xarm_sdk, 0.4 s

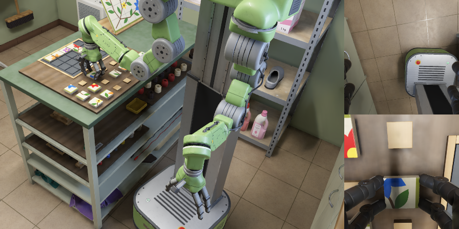R 162 -528 35, 0 1 -100, 19 -98 -1, 43, tips 18 -29 146, 18 30 147, -18 30 146, -18 -29 146. L 370 271 50, 0 0 -100, 0 -100 0, 126, tips 18 74 147, 18 -74 147, -18 -74 147, -18 74 147. Base. Camera 967 660 1034, -58 -48 -66, -69 72 8
right.set_servo_cartesian([162.5, -528.2, 35.0, -179.7, -0.1, 10.9])
right.set_gripper_position(291)
right.move_thumb(18.4, -29.4, 146.2)
right.move_index(18.4, 29.8, 146.6)
right.move_middle(-18.4, 29.8, 146.4)
right.move_ring(-18.4, -29.3, 146.4)
left.set_servo_cartesian([369.7, 271.2, 49.9, -180.0, 0.1, 0.0])
left.set_gripper_position(850)
left.move_thumb(18.4, 74.0, 146.6)
left.move_index(18.4, -74.1, 146.5)
left.move_middle(-18.4, -74.1, 146.5)
left.move_ring(-18.4, 74.1, 146.5)
base.move(0.0, 0.0, 0.0)

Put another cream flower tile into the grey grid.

right.set_servo_cartesian([162.1, -529.6, 52.1, -179.7, 0.0, 11.4])
right.set_gripper_position(177)
right.move_thumb(18.4, -13.4, 141.2)
right.move_index(18.4, 5.8, 138.6)
right.move_middle(-18.4, 6.0, 139.3)
right.move_ring(-18.4, -5.9, 139.3)
left.set_servo_cartesian([369.7, 271.1, 50.0, -180.0, 0.0, 0.0])
base.move(0.1, 0.0, 0.0)
